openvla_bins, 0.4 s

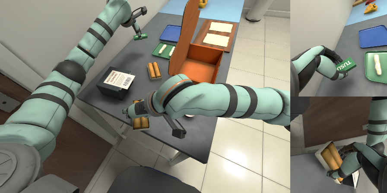R -17 59 407, 6 19 98, -99 11 4, 51, tips 13 7 105, 18 71 106, 4 71 105. L -27 -317 602, 42 45 79, 20 81 -56, 26, tips 12 -18 104, 18 -56 105, 3 -57 105. Base. Head 20 42. Camera 1237, -9 -55 -83

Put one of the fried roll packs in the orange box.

126 117 111 130 128 128 114 128 128 128 128 128 128 128 128 128 125 116 108 129 130 127 35 128 128 128 128 128 128 128 128 128 128 128 128 128 128
